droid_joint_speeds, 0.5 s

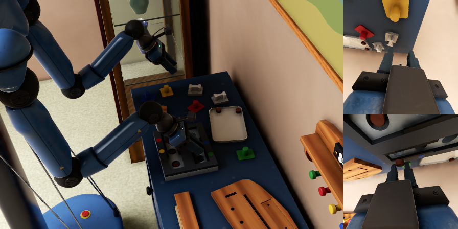R joints -10 3 118 -11 -83 -164, 562 -173 74, 62 -9 -78, 14 99 0, 20. L joints 11 9 118 12 -94 163, 568 264 106, 57 -10 -82, 17 98 0, 37. Torso joints 614. Base. Camera 336 -1272 1198, 10 75 -65, 98 -20 -8

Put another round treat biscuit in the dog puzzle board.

[0.01, -0.05, -0.14, -0.01, 0.21, 0.05, 0.81, 0.00, 0.00, 0.00, 0.00, 0.00, 0.00, 0.61, 0.000, 0.000, 0.000, 0.000]
